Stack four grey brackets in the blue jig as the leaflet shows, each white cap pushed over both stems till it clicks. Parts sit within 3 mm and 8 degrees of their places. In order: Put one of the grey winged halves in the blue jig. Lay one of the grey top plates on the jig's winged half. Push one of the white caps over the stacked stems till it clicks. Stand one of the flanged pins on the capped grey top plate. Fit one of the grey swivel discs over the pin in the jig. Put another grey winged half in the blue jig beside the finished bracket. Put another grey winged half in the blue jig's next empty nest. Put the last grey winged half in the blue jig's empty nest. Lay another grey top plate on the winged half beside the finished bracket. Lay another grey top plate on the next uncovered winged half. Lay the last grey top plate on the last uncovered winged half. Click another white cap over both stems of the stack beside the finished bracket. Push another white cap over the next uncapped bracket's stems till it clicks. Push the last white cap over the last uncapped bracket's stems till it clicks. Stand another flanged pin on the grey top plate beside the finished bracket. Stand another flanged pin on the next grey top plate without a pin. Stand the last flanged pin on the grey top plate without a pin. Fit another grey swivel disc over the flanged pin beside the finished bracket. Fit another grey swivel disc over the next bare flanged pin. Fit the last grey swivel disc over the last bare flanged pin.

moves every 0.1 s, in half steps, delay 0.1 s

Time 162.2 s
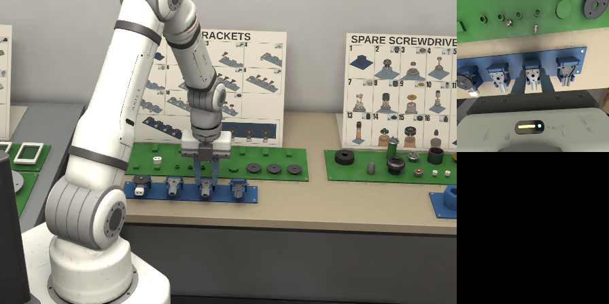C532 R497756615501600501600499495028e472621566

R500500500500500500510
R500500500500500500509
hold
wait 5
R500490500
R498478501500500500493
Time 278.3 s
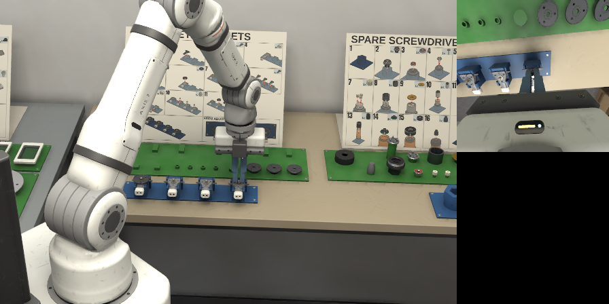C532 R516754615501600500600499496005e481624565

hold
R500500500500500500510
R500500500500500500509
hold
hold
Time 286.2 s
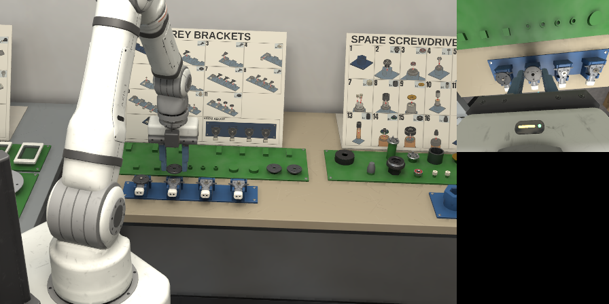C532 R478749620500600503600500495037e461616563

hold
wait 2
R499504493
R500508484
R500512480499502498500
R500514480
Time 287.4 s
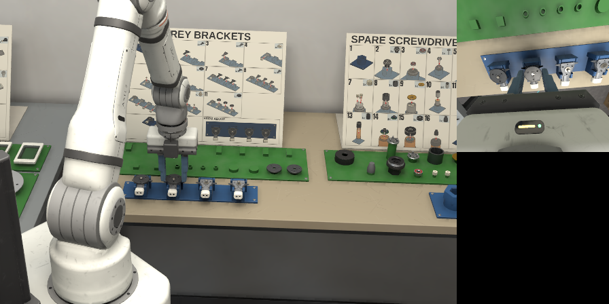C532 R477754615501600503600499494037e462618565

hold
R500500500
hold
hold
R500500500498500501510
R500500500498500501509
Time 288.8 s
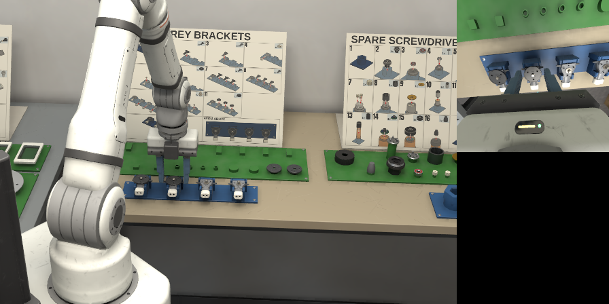C532 R477754615500600502600500494046e462618565

R504472502
R511470504500496500500
R526480510500486500500
R541496516500474500500
R549504520500470500500
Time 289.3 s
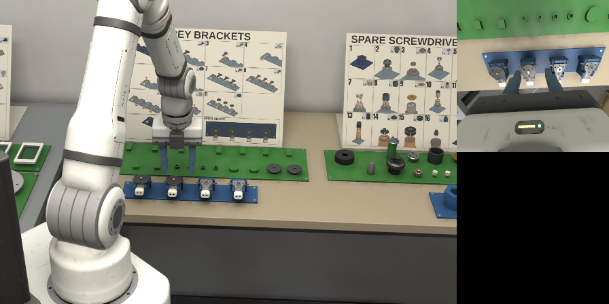C532 R483749617500600502600500505050e464616562

R553504522499470498500
R552502520500464497500
R550502522500458500500
R561500526500446500500
R578500530499434498500
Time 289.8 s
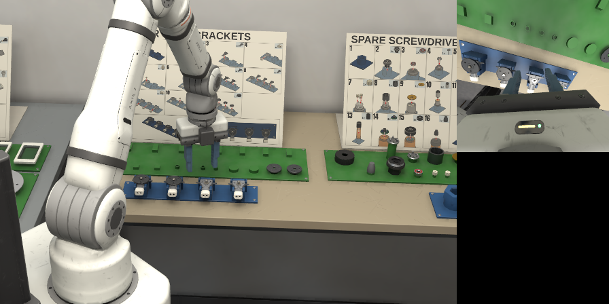C532 R497750623500600502591500542050e471621566

R593500537500422497500
R599500542500416497500
R591500538499420498500
R575502530499432498500
R559502523502448499500
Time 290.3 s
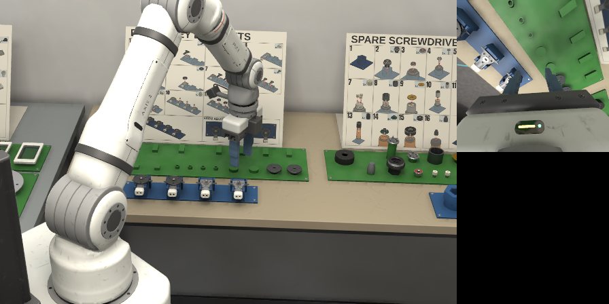C532 R521750633500600501543499590050e483630572

R546504517502460499500
R546508520500466500500
R550512522500470500500
R549512520502474499500
R540510515500478497500
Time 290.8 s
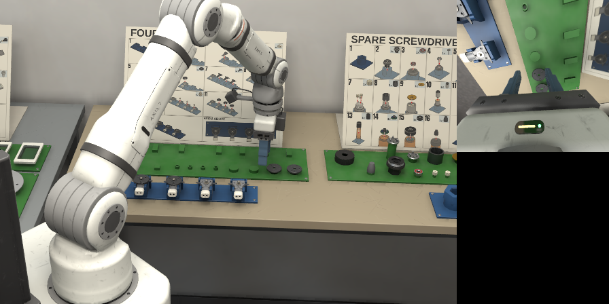C532 R534753638499600501512499599050e491638576

R526506510500486497500
R515504506500492500500
R507502502
R501500502500498500500
R500500500
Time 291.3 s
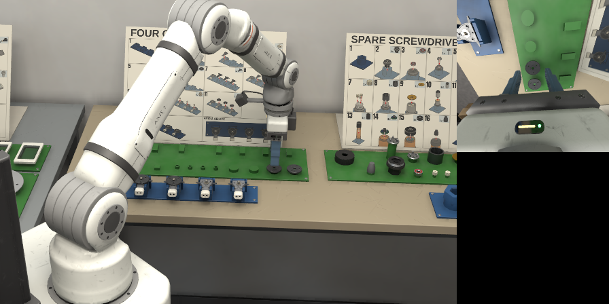C532 R538754640500600501505499600050e493641577

R500500500
hold
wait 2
R499508498
R500518500
R500528500
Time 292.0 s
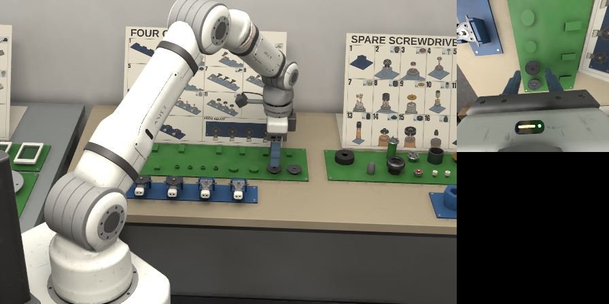C532 R538756640500600501504499600050e493642578

R500530500
R500526500
R500518500
hold
hold
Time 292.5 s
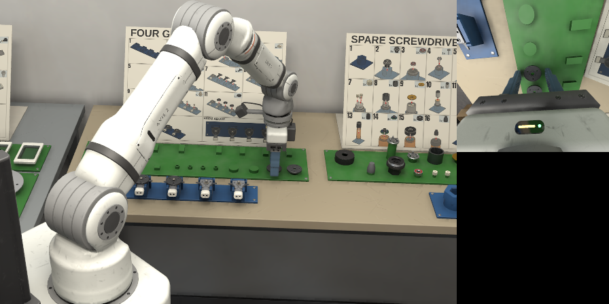C532 R538761640500600501504499600050e495645579

R499498498500500500483
hold
hold
hold
hold
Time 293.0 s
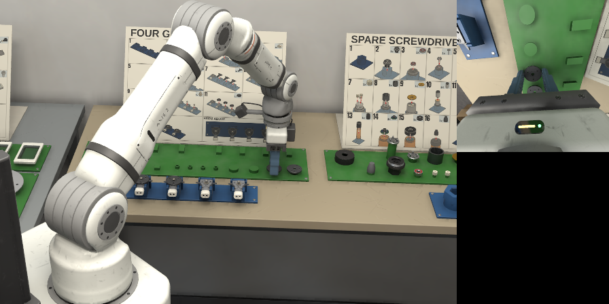C532 R538761639500600501504499600037e494645579

hold
R500500500500500500495
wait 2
R500490500
R500478500
R495466497500502500500
R489462493500508500500
R474464487500522500500
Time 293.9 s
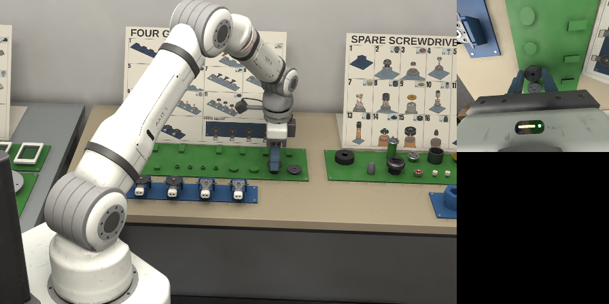C532 R537755639500600501507499600037e493641577

R461468480500536500500
R450472476500546500500
R445476472501554502500
R440484469501566502500
R438492467501576502500
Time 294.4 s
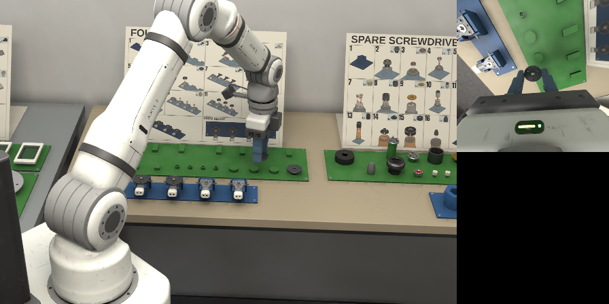C532 R524749632500600502550498586037e484630571

R444496471500574503500
R450498476500566503500
R465500482498548501500
R474500487500534500500
R474502487500534500500
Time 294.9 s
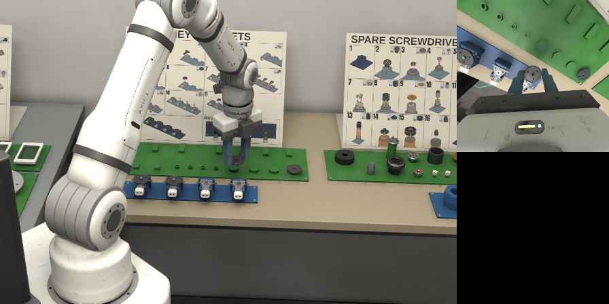C532 R513748627500600502586499552037e478624567

R466500483501542502500
R456500476501548502500
R448504472501550502500
R452504474500544500500
R461504480498536501500
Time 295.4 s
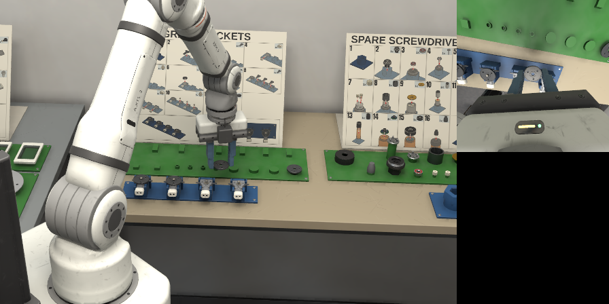C532 R502749621501600503599499513037e472620564

R473502485500524503500
R484502492501514502500
R492502496500506500500
hold
R499500498
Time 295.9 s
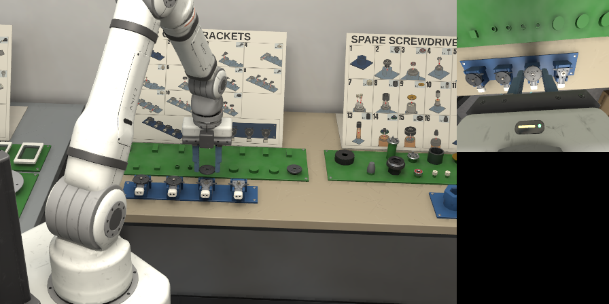C532 R497750619501600503600499497037e470619563

hold
hold
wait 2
R499504493
R499508486500502500500
R500512480
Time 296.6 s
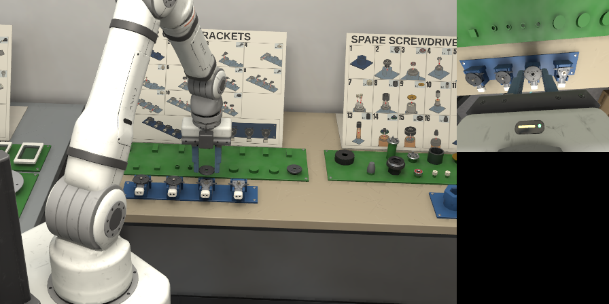C532 R496750617501600502600500497037e471619563

R500514480
R499514486
R499514493
R502512499
R500510500
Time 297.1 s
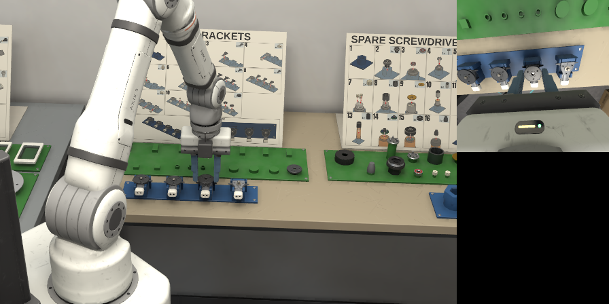C532 R496754614501600502600500497037e472619564

R500506500
hold
R500500500
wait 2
R500500500500500500510
R500500500500500500509
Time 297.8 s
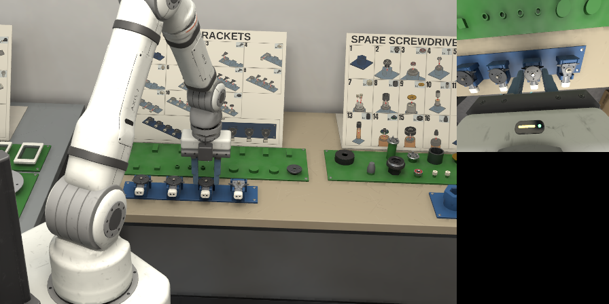C532 R496755614501600502600500497037e472620564

hold
hold
hold
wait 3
R500488500
R500478500500498500504
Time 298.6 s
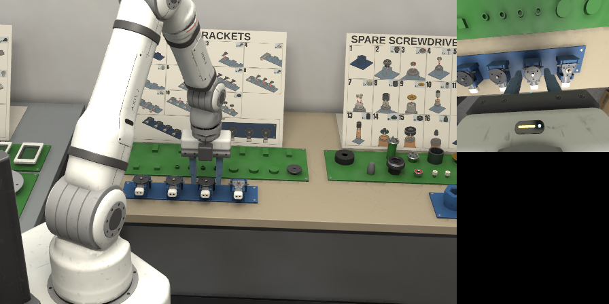C532 R496754614501600502600500497046e472620564

R506470501500496500500
R514472504500494500500
R528484513500482500500
R542498521500470500500
R550504524499466498500
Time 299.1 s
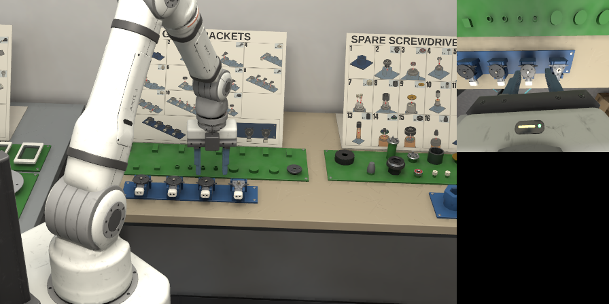C532 R502749617500600502600500510050e473619562

R553504525499464498500
R555502525499456498500
R561502528500444500500
R574500536500428500500
R588500540500418497500
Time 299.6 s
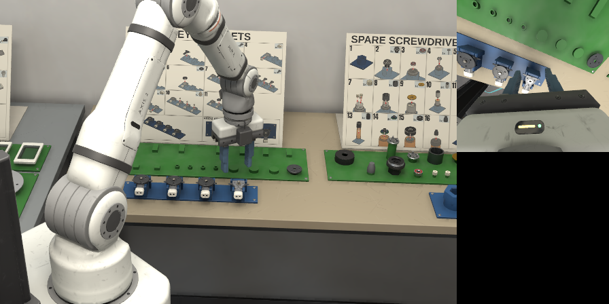C532 R518750624500600502584499555050e482626567

R589500542500416497500
R583500537499420498500
R566502529499434498500
R553504525502448499500
R549508523502460499500
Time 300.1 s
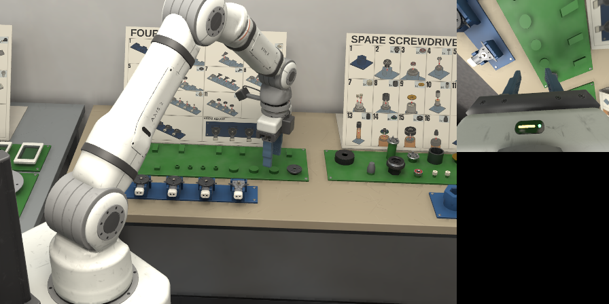C532 R538750633500600501533499594050e492636573

R551510523499466498500
R547512521499470498500
R539512517502474499500
R527508512502482499500
R516506508500490500500
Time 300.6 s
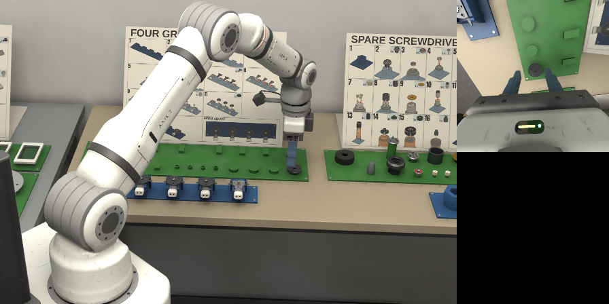C532 R549753638500600501508499600050e499645576

R508502507500494500500
hold
hold
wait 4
R500508500
R500518500
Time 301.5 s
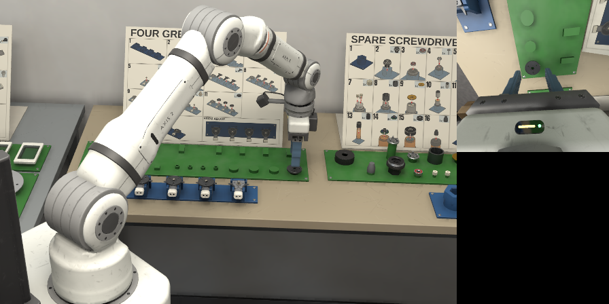C532 R550754639500600501505499600050e499647577

R499528498
R499530498
R500524500
R500516500
R500508500
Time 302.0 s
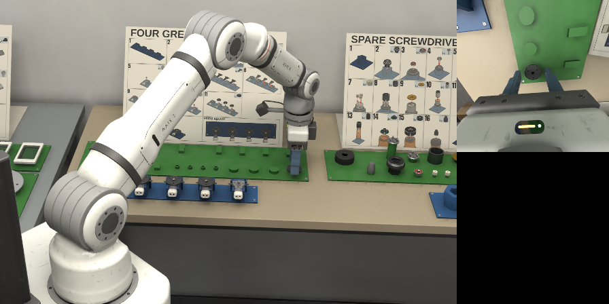C532 R550761639500600501505499600050e501650579

hold
hold
R500498500500500500483
hold
hold
hold
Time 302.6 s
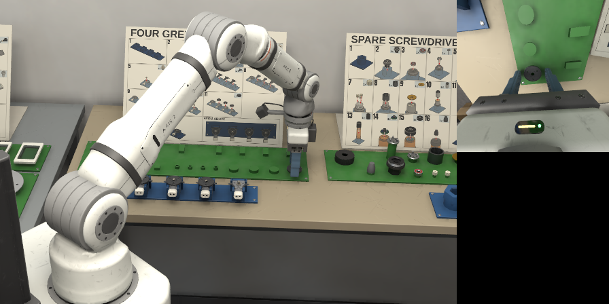C532 R550761639500600501505499600038e501650579

hold
hold
R499500498500500500495
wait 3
R500490500
R500478500
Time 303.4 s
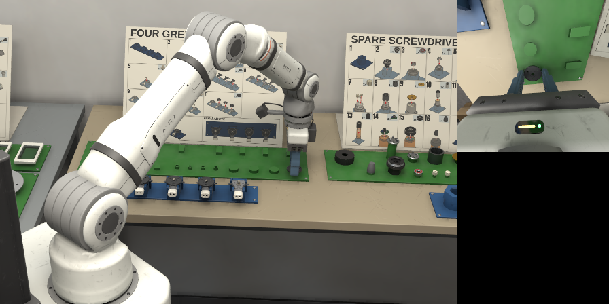C532 R550761639500600501505499600037e501650578

R496466498500502500500
R489464493500508500500
R476466486500522500500
R463468479500540500500
R450470468500560500500
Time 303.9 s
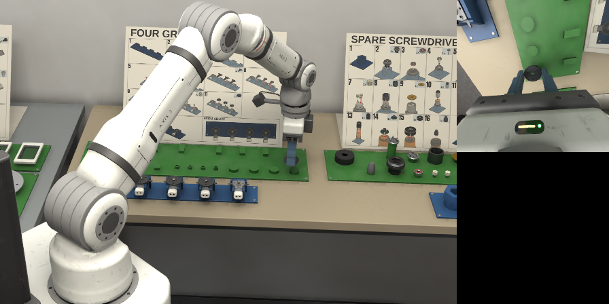C532 R546752636500600501521499598037e496642575

R440472463501576502500
R440482463501584502500
R446492467500584503500
R459500474500570503500
R471500482500552500500
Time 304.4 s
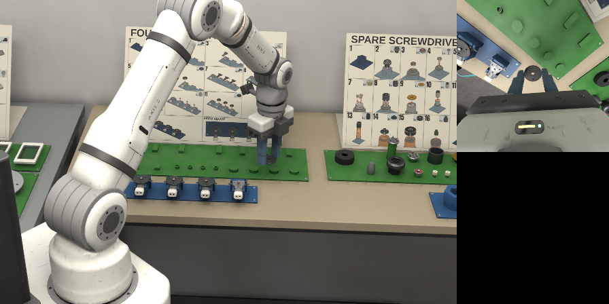C532 R531748628500600502580499560037e488630569

R476500486500540500500
R475500484500538500500
R463502476501550502500
R451504470501560502500
R451504470500554503500
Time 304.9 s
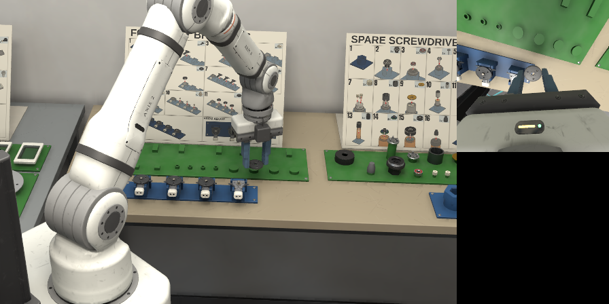C532 R522749622501600502598499520037e483625565

R460504475500542503500
R475502484500528500500
R484500490500516500500
R492500496500508500500
R498500497500504500500
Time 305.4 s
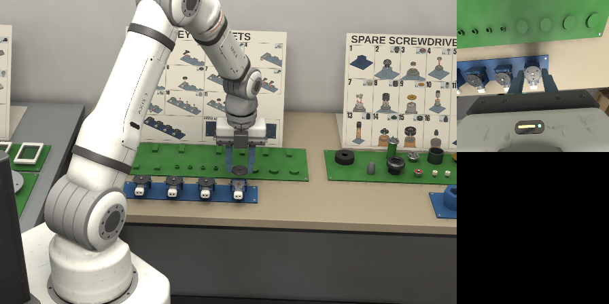C532 R516749618501600502600499496037e480622563

R499500498
hold
hold
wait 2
R499504493
R499510486
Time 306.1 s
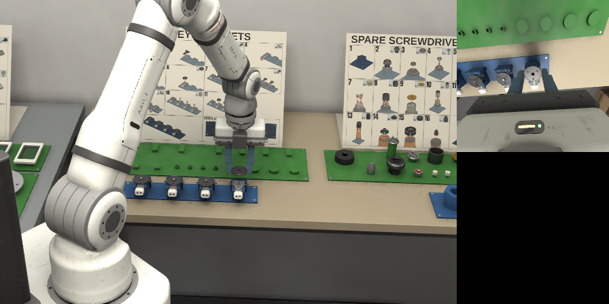C532 R516750618501600502600499495037e480622563

R500512480
R500512480
R499514486
R499514496
R500514500
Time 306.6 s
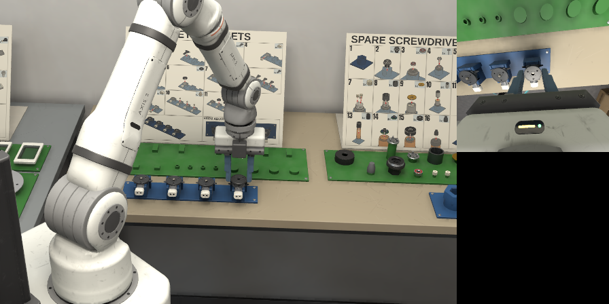C532 R515753614501600502600499495037e481623563

R500510500
R499506498
hold
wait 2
R500500500500500500510
R500500500500500500509
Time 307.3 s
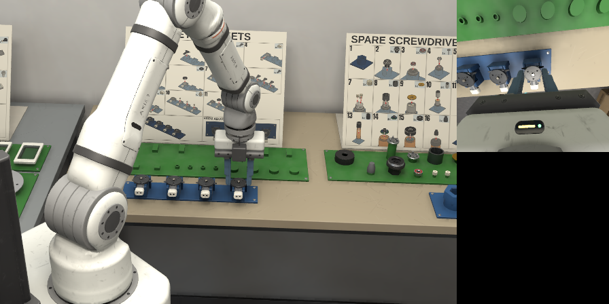C532 R515755614501600502600499495037e481623564

hold
hold
hold
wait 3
R500488500
R500474500500500500534
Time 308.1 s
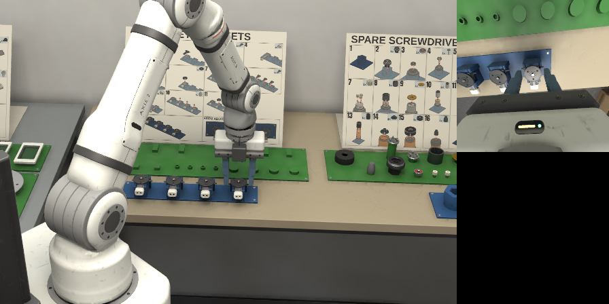C532 R515754614501600502600499495046e481623564

R495450497
R489430493
R476414486
R467412480498500501500
R467426480
